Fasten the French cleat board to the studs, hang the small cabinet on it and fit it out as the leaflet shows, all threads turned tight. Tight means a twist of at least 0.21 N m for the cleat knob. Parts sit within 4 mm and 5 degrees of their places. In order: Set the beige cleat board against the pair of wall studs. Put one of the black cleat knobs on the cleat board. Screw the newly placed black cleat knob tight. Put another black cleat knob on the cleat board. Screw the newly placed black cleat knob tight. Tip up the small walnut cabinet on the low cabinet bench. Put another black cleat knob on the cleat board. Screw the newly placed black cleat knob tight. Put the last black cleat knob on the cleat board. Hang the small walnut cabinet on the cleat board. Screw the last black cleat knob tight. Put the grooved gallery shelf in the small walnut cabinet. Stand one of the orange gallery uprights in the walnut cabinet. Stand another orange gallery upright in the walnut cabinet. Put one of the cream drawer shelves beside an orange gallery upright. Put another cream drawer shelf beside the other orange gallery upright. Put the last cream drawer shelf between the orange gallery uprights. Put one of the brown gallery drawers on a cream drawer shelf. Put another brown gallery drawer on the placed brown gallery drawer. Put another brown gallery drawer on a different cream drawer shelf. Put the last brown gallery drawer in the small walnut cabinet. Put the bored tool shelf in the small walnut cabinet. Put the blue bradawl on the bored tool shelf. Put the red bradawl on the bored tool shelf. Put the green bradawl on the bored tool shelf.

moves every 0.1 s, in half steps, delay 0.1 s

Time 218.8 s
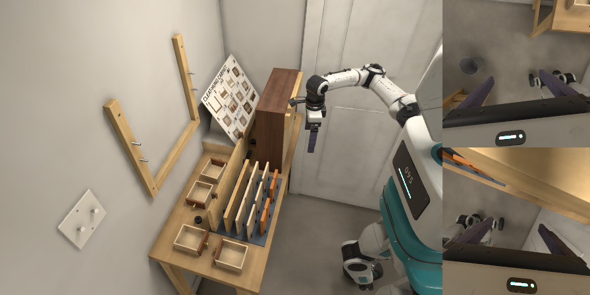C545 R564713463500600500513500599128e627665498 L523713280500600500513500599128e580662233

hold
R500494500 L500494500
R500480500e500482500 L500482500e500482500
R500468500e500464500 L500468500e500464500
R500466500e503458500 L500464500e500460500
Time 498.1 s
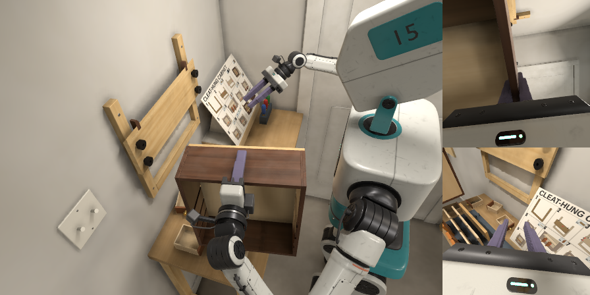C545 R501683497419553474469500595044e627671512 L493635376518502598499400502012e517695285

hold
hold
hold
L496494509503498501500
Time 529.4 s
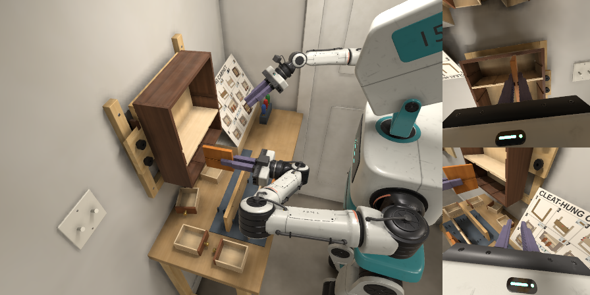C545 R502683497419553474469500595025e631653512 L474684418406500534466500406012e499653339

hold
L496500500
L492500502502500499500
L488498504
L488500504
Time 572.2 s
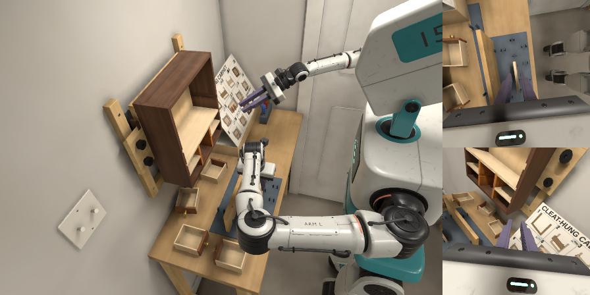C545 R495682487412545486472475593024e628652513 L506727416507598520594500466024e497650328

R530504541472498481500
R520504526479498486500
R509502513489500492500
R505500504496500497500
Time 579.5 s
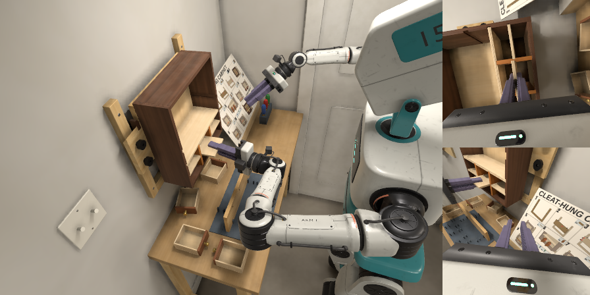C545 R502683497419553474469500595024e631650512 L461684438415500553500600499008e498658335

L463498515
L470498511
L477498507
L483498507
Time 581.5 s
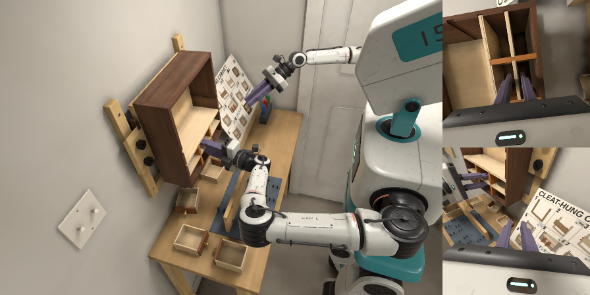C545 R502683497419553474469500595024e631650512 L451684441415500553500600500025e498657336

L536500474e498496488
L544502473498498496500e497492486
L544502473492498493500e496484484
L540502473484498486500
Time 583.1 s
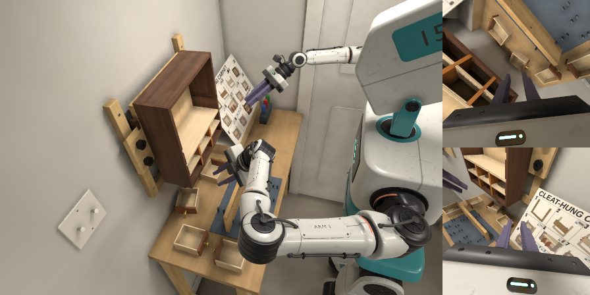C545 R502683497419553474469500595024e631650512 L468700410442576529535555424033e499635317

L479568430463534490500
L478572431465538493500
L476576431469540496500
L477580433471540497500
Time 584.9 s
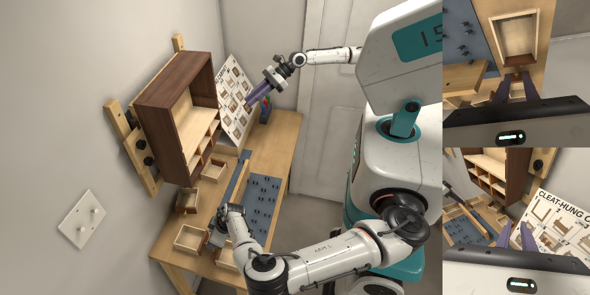C545 R502683497419553474469500595024e631651512 L456746371462591514466500406033e501647300

L493516504
L491524505
L487530505
L485532506
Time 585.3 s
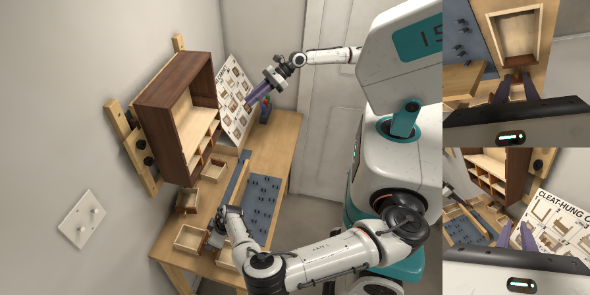C545 R502683497419553474469500595024e631651512 L455750372462591514466500406033e500649301

L487530505
L489526506
L492518502
L494512501
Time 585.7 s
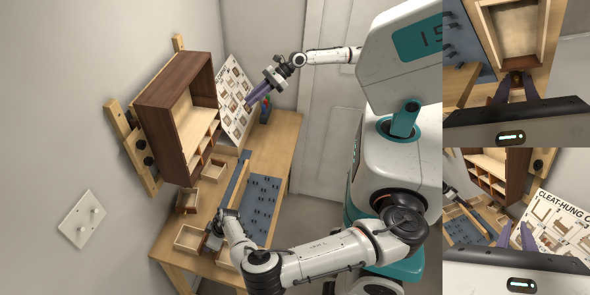C545 R502683497419553474469500595024e631651512 L452756373462591514466500406033e499653305

hold
hold
L500500500500500500468
hold
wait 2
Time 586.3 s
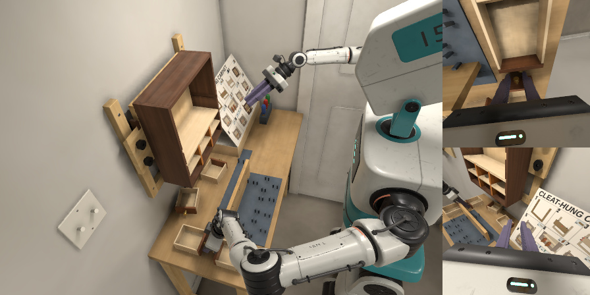C545 R502683497419553474469500595024e631651512 L451757373462591514466500406033e499654306

hold
hold
hold
L500496500
L500488500
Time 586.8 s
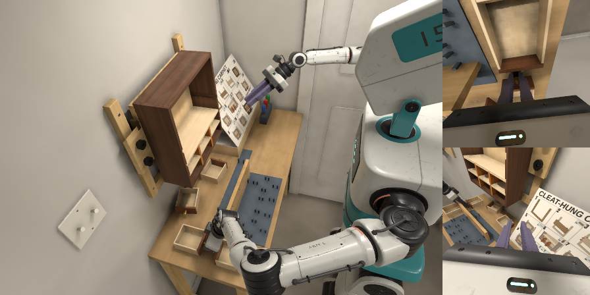C545 R502683497419553474469500595024e631651512 L451757373462591514466500406015e499654306

L501478502
L504468503
L513454507
L521444514
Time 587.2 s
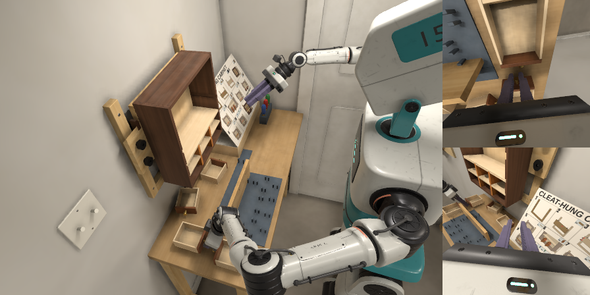C545 R502683497419553474469500595024e631651512 L452752374462591514466500406015e499652304

L533434521e501460502
L543428527
L551424532500502500500
L552422536
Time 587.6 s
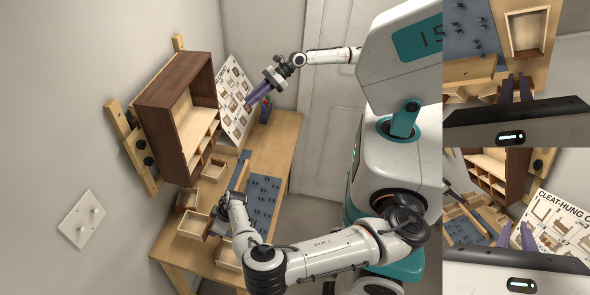C545 R502683497419553474469500595024e631651512 L460737379462591514466500406015e500644303

L553422538500502500500
L553422538500502500500
L553422538500504500500
L552422539501506502500e506452524
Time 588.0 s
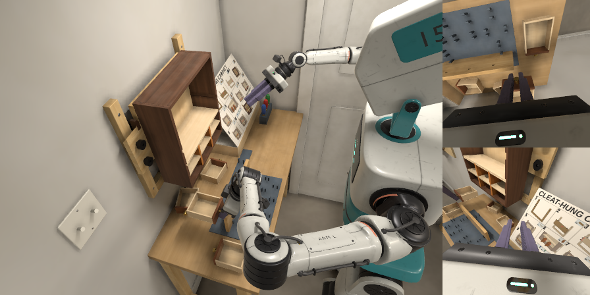C545 R502683497419553474469500595024e631651512 L471720387462591515464500407015e501635305

L545420540501506502500
L541420540501506502500
L529428534501506502500
L517438529501506502500
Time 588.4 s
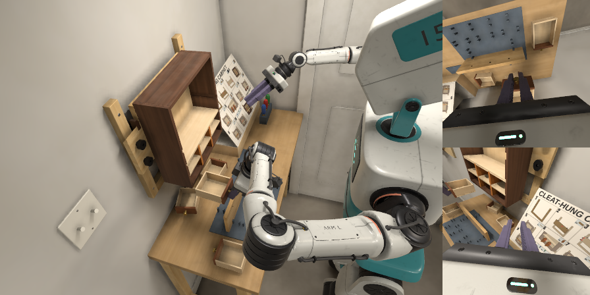C545 R502683497419553474469500595024e631650512 L480705394461590517461500408015e502625310

L507454521
L498472514
L496488509
L493496504
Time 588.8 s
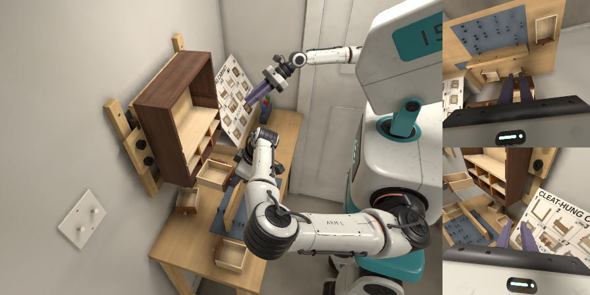C545 R502683497419553474469500595024e631650512 L483695399461590518458500409015e503621313

hold
L498500501501500502500
hold
hold
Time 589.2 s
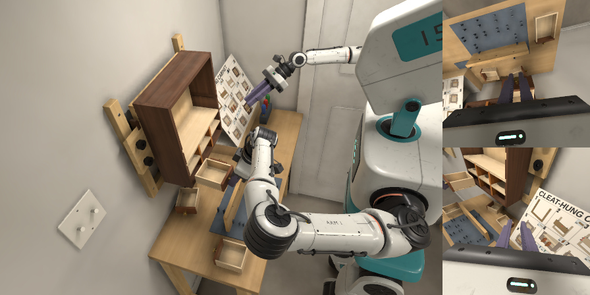C545 R502683497419553474469500595024e631650512 L482694400461590519458500409015e503621313

hold
L496502500
L492502502
L490502503499500498500
L488502504
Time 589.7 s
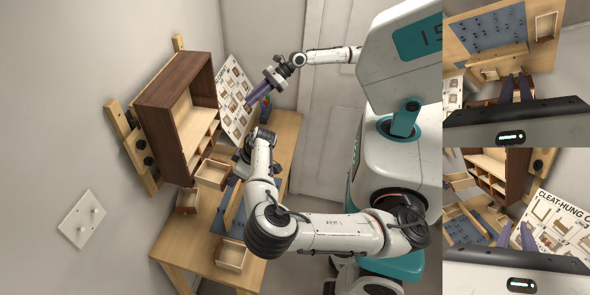C545 R502683497419553474469500595024e631650512 L480694400461590518458500409015e503621313

L487502505
L488500504
L489498501
L490498498
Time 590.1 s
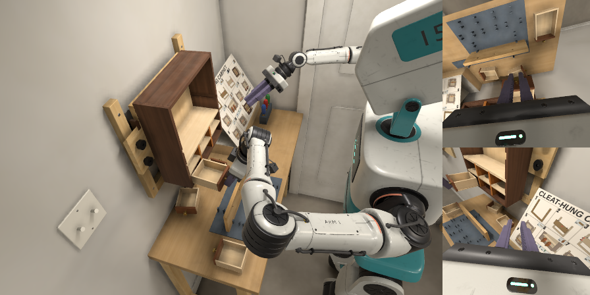C545 R502683497419553474469500595024e631650512 L478695401461590518458500409015e503622314

L488500499
L487500505501498502500e502494508
L482498514500494500500
L478498518500490500500
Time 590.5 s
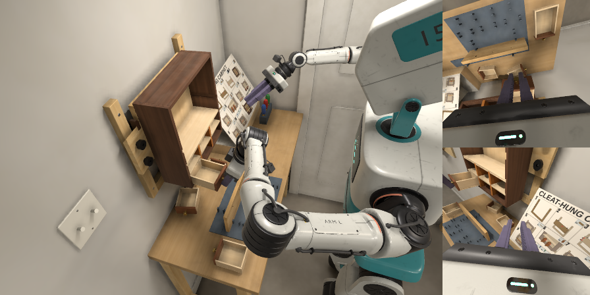C545 R502683497419553474469500595024e631650512 L476695401461590518458500409015e503622315

L471500522500490500500
L465498523500492500500
L460498523499494498500
L456498520
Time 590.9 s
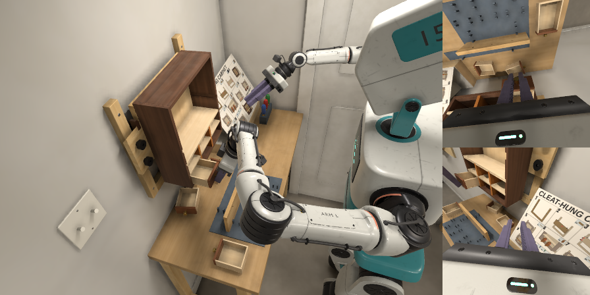C545 R502683497419553474469500595024e631650512 L470695406461591515465500406015e502623321

L456498519
L455500517
L460500514
L466500513
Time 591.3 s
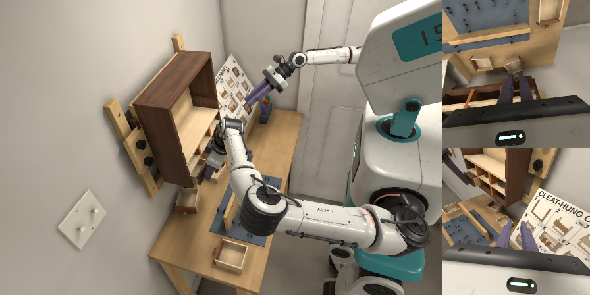C545 R502683497419553474469500595024e631650512 L459694410461591514466500406015e501625327

L473500509e501500515
L481500507
L487500505
L490500503
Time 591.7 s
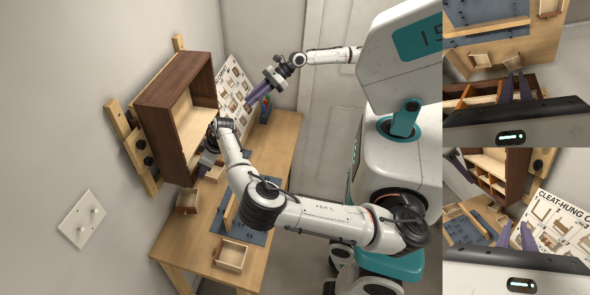C545 R502683497419553474469500595024e631650512 L454694412461591514466500406015e501626330

L494500501
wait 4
L498500501500500500517
hold
hold
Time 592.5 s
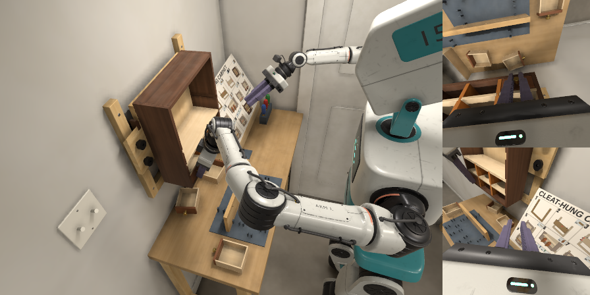C545 R502683497419553474469500595024e631650512 L453694412461591514466500406015e501627331

hold
hold
hold
L502498499
L504492500
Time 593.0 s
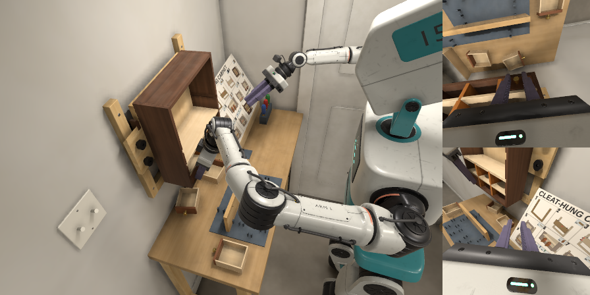C545 R502683497419553474469500595024e631650512 L453694412461591514466500406032e501627331

L506484499
L512476496
L520470492
L531470486
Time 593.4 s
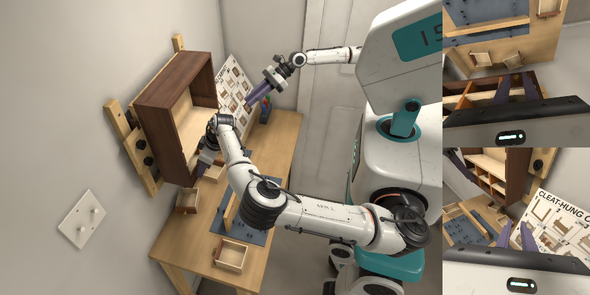C545 R502683497419553474469500595024e631650512 L455690412461591515466500406032e501625330

L544476481
L556486478e509476469
L561492475
L560498476
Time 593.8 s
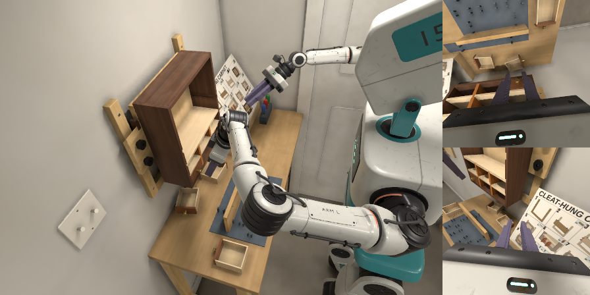C545 R502683497419553474469500595024e631650512 L465686407461591515466500406032e503620324

L549500481
L534500487
L519500493
L507502496
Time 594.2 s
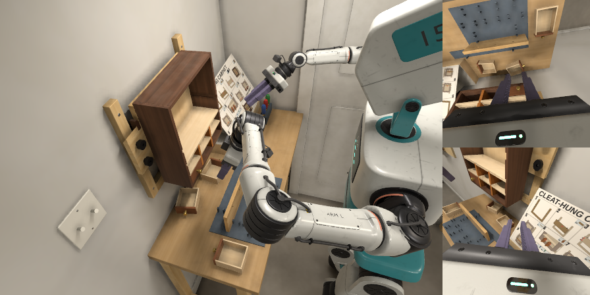C545 R502683497419553474469500595024e631650512 L474686404461591515466500406032e504618319

L502502499
hold
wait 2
B501500495
B505500482
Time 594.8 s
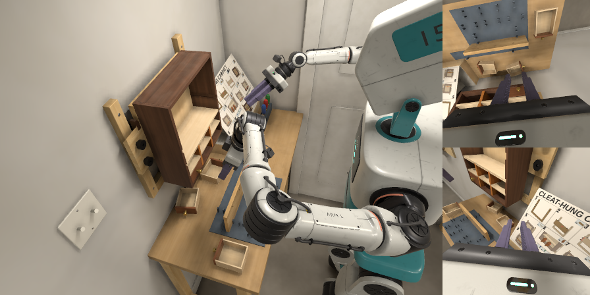C545 R502683497419553474469500595024e631650512 L475686404461591514466500406032e504618319

R501500502 L501500502 B509500465
R500502504 L500500504 B513499450
R502502503 L500500504 B515499441
B515499438
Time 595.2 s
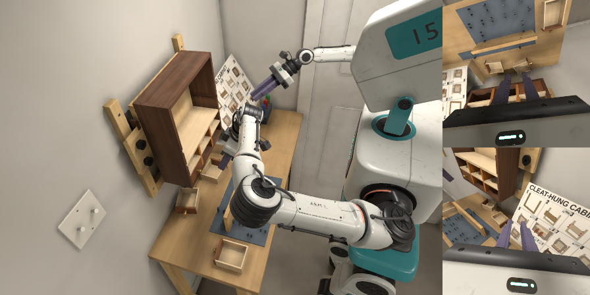C545 R508683505418553480476500597024e641650511 L475686414462591517459500409032e496618331

B513499444
B511500456
B507500472
hold
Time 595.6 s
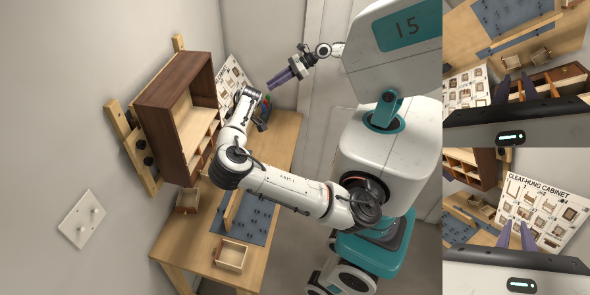C545 R529683525415553496495500600024e658650506 L479686442466591524443500418032e485618353

R497498497 L499498496
hold
L499500499
hold
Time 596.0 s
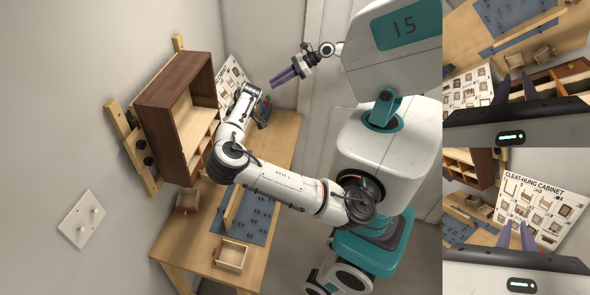C545 R531683526415553497497500600024e660650505 L479686444467591525441500419032e484618355

hold
hold
hold
E509500
E526500
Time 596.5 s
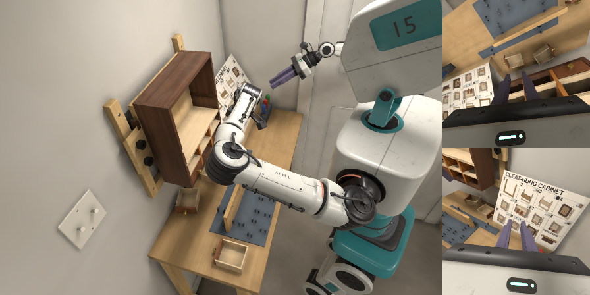C545 R531683526415553497497500600024e660650505 L479686444467591525441500419032e484618355

E538500
E535500
hold
hold
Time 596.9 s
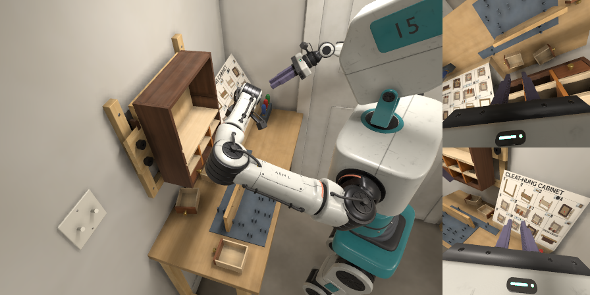C545 R531683526415553497497500600024e660650505 L479686444467591525441500419032e484618355

hold
hold
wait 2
L498506497503496501500
L497516492508488502500
